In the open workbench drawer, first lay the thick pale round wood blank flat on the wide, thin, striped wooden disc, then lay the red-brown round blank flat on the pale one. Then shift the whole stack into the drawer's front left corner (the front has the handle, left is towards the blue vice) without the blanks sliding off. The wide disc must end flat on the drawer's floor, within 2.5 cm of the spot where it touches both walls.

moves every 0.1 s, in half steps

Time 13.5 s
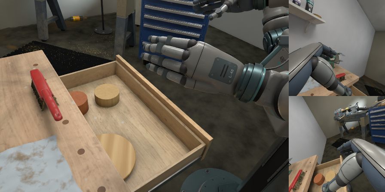C541 R548546406414548481478501598093t515490622i521603619m504605623r487605619l472601598e615523472 L517548339451537579582550528093t515510622i521397619m504395623r487394619l472398598e612584250

hold
R500504500 L500506500
R500518500e500518500 L500518500e500518500
R500534500e500536500 L500534500e500534500
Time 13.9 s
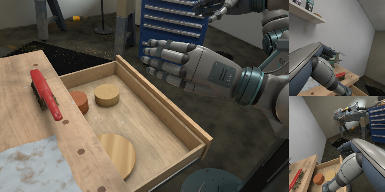C541 R548549406414548481478501598093t515490622i521603619m504605623r487605619l472601598e615524472 L517551339451537579582550528093t515510622i521397619m504395623r487394619l472398598e613585250

R500546500e500544500 L500546500e500544500
R498552499e498544499 L500550500e502546501
R500550500e498544499 L500548500e502546501
R500546500e498544499 L500546500e500544500
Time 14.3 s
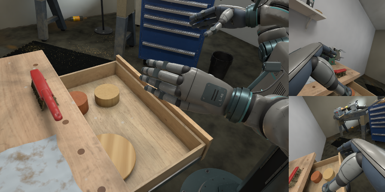C541 R548560406414548481478501598093t515490622i521603619m504605623r487605619l472601598e614534472 L517562339451537579582550528093t515510622i521397619m504395623r487394619l472398598e613595250

R500540500e500542500 L500540500e500542500
R500536500e502542501 L500536500e498540499
R500522500e504534500 L500524500e494530500
R500508500
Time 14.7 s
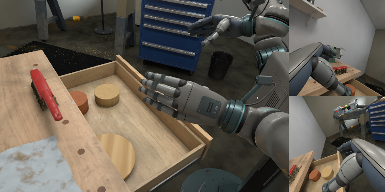C541 R548566406414548481478501598093t515490622i521603619m504605623r487605619l472601598e615542472 L517568339451537579582550528093t515510622i521397619m504395623r487394619l472398598e612603250

hold
hold
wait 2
Li500499500
L500500500t500506499i500492497m500496498r500499499
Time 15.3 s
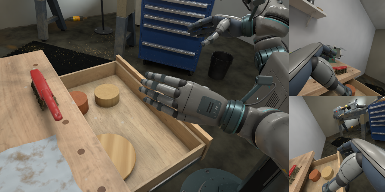C541 R548566406414548481478501598093t515490622i521603619m504605623r487605619l472601598e615543472 L517568339451537579582550528093t515510622i521396619m504395623r487394619l472398598e612604250

Lt499515495i500484491m500487493r500493496l499496498
Lt499522489i500477483m500480487r500484491l499491494
Lt502521485i500480483m500481486r500480486l498484487
Lt501514487m500485486r500480485l497481481
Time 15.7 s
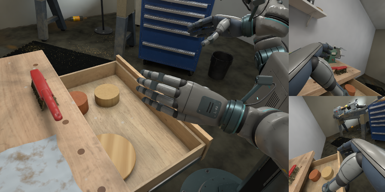C541 R548566406414548481478501598093t515490622i521603619m504605623r487605619l472601598e615543472 L517568339451537579582550528093t515529614i521374605m504377611r487380611l471390592e612604250

Lt500507492m500491491r500490490
Lt499502496i500499498r500495495
Lr500498497
L497502501r500498498
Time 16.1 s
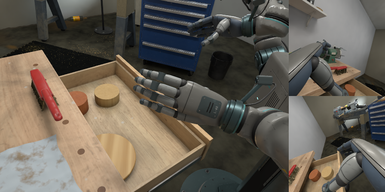C541 R548566406414548481478501598093t515490622i521603619m504605623r487605619l472601598e615543472 L517568339451537579582550528093t515537605i521370599m504368603r487369601l468376577e612604250

L494506504
L490512509499498497500
L484520513500496496500
L479532519499492493500
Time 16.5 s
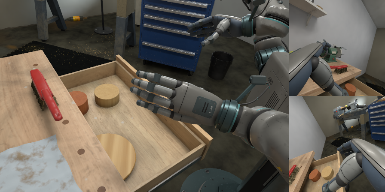C541 R548566406414548481478501598093t515490622i521603619m504605623r487605619l472601598e615543472 L515571340451538578583548529093t515537605i521370599m504368603r487368600l468376577e610602250

L471550529497488486500
L467566538495484481500
L470574541494480478500
L475576539496478474500
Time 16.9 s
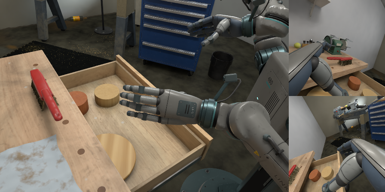C541 R548566406414548481478501598093t515490622i521603619m504605623r487605619l472601598e615543472 L508584348448547571585538537093t515537605i521370599m504368603r487368600l468376577e600592251

L483572534496478474500
L490568528496478474500
L496566524493478475500
L499568523494476474500
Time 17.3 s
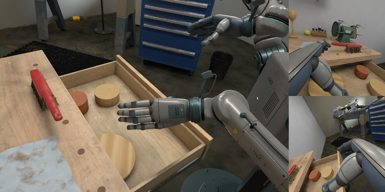C541 R548566406414548481478501598093t515490622i521603619m504605623r487605619l472601598e615543472 L506598353447557563584525548093t515537605i521370599m504368603r487368600l468376577e587580258

L500568520494478474500
L503568514494478474500
L503568508494478474500
L504570502493478475500e456484542
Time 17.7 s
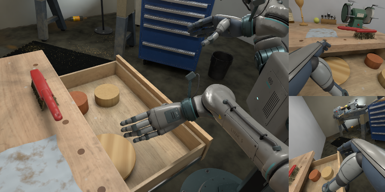C541 R548566406414548481478501598093t515490622i521603619m504605623r487605619l472601598e615543472 L506613357450570551578511562093t515537605i521370599m504368603r487368600l468376577e576571268

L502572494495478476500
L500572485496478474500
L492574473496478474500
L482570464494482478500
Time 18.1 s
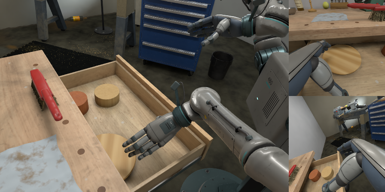C541 R548566406414548481478501598093t515490622i521603619m504605623r487605619l472601598e615543472 L506631353457581539566499575093t515537605i521370599m504368603r487368600l468376577e569571274

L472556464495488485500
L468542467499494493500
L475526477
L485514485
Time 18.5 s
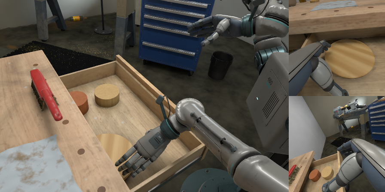C541 R548566406414548481478501598093t515490622i521603619m504605623r487605619l472601598e615543472 L501641347461585535561496579093t515537605i521370599m504368603r487368600l468376577e568574274

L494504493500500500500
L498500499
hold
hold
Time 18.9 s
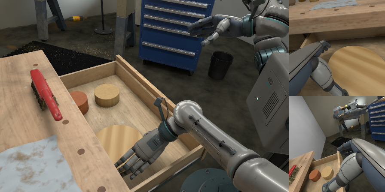C541 R548566406414548481478501598093t515490622i521603619m504605623r487605619l472601598e615543472 L499642346461585535562495579093t515537605i521370599m504368603r487368600l468376577e568575274

L488502497508498501500
L477506493519496501500
L472510490527494503500
L472508490529494503500
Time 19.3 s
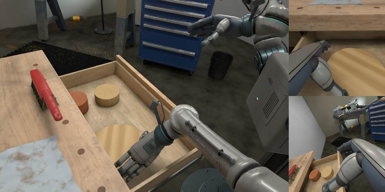C541 R548566406414548480478501598093t515490622i521603619m504605623r487605619l472601598e615543472 L496643345460581542560489579093t515537605i521370599m504368603r487368600l468376577e569579271

L471504492531494504500
L473500493531494504500
L471496492530494506500
L471496492526494505500
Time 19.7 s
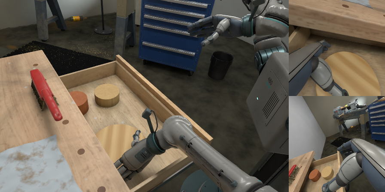C541 R548566406414548480478501598093t515490622i521603619m504605623r487605619l472601598e615543472 L489643344454567559557471577093t515537605i521370599m504368603r487368600l468376577e573584266

L469500496519496501500
L474504504510498502500
L486504512
L499500517
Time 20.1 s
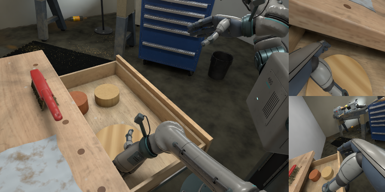C541 R548566406414548481478501598093t515490622i521603619m504605623r487605619l472601598e615543472 L483643344452560564556464575093t515537605i521370599m504368603r487368600l468376577e572586267

L505500519
L506500522
L506500526
L507500529e482504516
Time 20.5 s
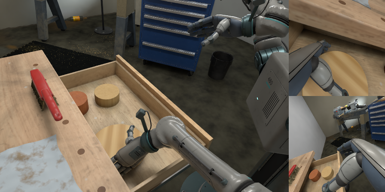C541 R548566406414548481478501598093t515490622i521603619m504605623r487605619l472601598e615543472 L485643349452560564556465575093t515537605i521370599m504368603r487368600l468376577e569585269

L509500534
L512502540
L511500541
L510500539m500502501
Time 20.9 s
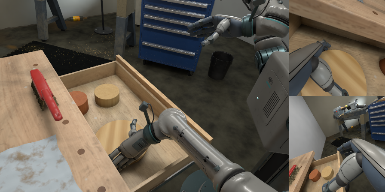C541 R548566406414548481478501598093t515490622i521603619m504605623r487605619l472601598e615542472 L487643357452561564556465575093t515537605i521370599m504367602r487366598l468376577e565584274

L508500532
L507500525m500502502r500502502
L505500519
L504500517m500502502
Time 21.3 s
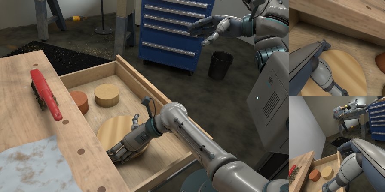C541 R548566406414548481478501598093t515490622i521603619m504605623r487605619l472601598e615542472 L488643362452561564556465575093t515537605i521370599m504367603r487367599l468376577e562583277

hold
Lm500503501r500503502
hold
hold
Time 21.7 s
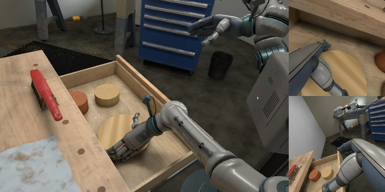C541 R548566406414548481478501598093t515490622i521603619m504605623r487605619l472601598e615542472 L489643364452560564556465575093t515537605i521370599m504369603r487368600l468376577e561583278

hold
Rt500499500i500502499
Rt500492499i500509496m500505498r500502499 Lm500500501r500499500
Rt500483494i500516491m500513493r500508496l499505497 Lm500499500r500499499
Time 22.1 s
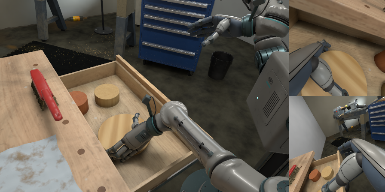C541 R548566406414548481478501598093t515485622i521609617m504608622r487606619l472602598e615542472 L488643364452560564556465575093t515537605i521370599m504369604r487369600l468376577e561583278

Rt500478487i500523483m500520486r500516490l499511492
Rt501481484m500519484r500522485l498518484 Lm500499499r500499499
Rt500488488i500511489m500512489r500520484l498517483
Ri500504494m500508492r500510490
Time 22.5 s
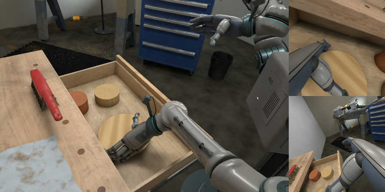C541 R548566406414548481478501598093t515464606i521629601m504628606r487630603l469620582e615542472 L488643364452560564556465575093t515537605i521370599m504368603r487367599l468376577e561583278

Ri500502497r500505494
Rl499503496
R496504500 L499500493
R487512501 L494500482
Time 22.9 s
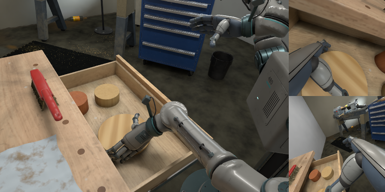C541 R548566406414548481478501598093t515463605i521630599m504632603r487632599l468624577e615542472 L488643363452560564556465575093t515537605i521370599m504368603r487367599l468376577e562583278

R469524502499500497500 L496494472
R448538504500502496500 L502484464
R432550506500502494500 L515468459
R421560508499502493500 L533450453
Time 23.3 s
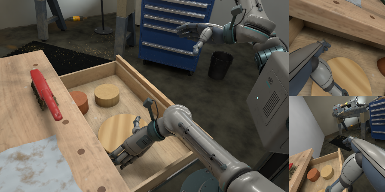C541 R535576407416551481479502598093t515463605i521630599m504632603r487632599l468624576e608545471 L490638354452560564556465575093t515537605i521370599m504368603r487367599l468376577e567583272

R416564508499502491500 L547436450
R416564510499502491500 L554432449
R416564510499504491500e444534488 L552432448
R414566509499504491500 L550430447
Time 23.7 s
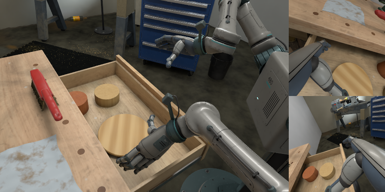C541 R519588409419556483481504598093t515463605i521630599m504632603r487632599l468624576e596551469 L500625345452560564556465575093t515537605i521370599m504368603r487367599l468376577e582583260

R414566507500502489500 L548432447
R416566510498502488500 L549432445
R416568510498504488500 L550432443
R420568510499504491500 L548434442
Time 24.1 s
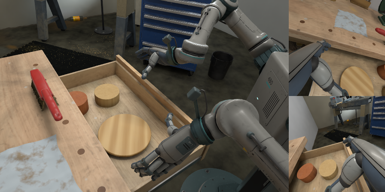C541 R501603411424563484484506599093t515463605i521630599m504632603r487632599l468624576e585558465 L511610333452560564556465575093t515537605i521370599m504368603r487367599l468376577e598590252

R420568510499504491500 L547434440
R421570512499502491500 L547434440
R423576513499502491500 L547432440
R427578513499502491500e460558477 L545434439
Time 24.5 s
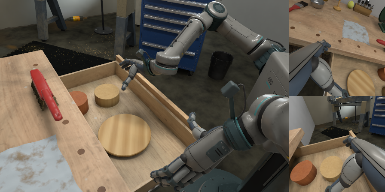C541 R482621414429568485487507599093t515463605i521630599m504632603r487632599l468624576e575568459 L523594318452560564556465575093t515537605i521370599m504368603r487367599l468376577e609599250

R436578512499502493500 L542440442
R447572512498502495500 L536448450
R461560510 L529460462
R476542505 L520472474
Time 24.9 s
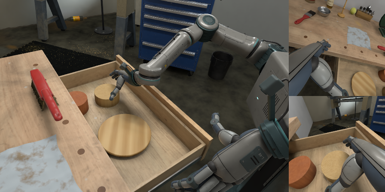C541 R472636416431571486488509599093t515463605i521630599m504632603r487632599l468624576e569579455 L530584308452560564556464575093t515537605i521370599m504368603r487367599l468376577e614603250

R488524504 L511484485
hold
hold
L500500500
hold
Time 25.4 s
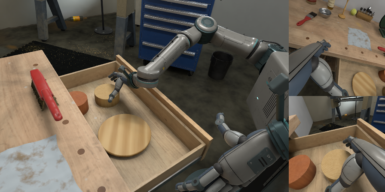C541 R471638416431571485488509599093t515463605i521630599m504632603r487632599l468624576e568581454 L531583307452560564556464575093t515537605i521370599m504368603r487367599l468376577e614604250

R498506506
R496516514
R493530517
R490542509
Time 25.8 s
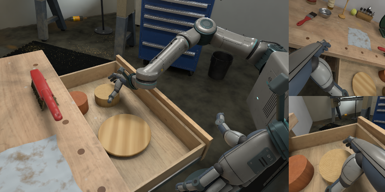C541 R470642419431571485488509599093t515463605i521630599m504632603r487632599l468624576e568583455 L531583307452560564556464575093t515537605i521370599m504368603r487367599l468376577e614604250

R489542500
R490530498
R494516500
hold
